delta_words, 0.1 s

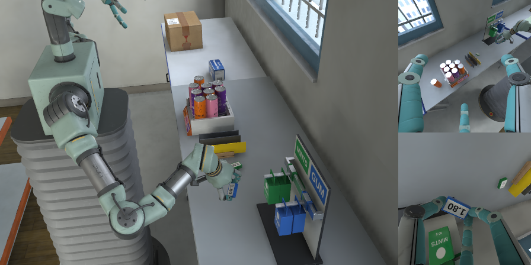R 73 923 1006, 40 83 39, 27 -52 81, 34, tips 0 -47 149, 7 13 147, -6 13 147. L -299 497 1591, 75 58 -34, -15 -34 -93, 142, tips 0 82 147, 71 -41 147, -71 -41 147. Base. Camera 1047, -2 57 82, 100 4 0

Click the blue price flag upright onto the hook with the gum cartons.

R right 28 up 25 near 57 tipnear 5 tipright 20 close 15t500538488i492477490m508477491 L right 0 tipaway 0 B500500500
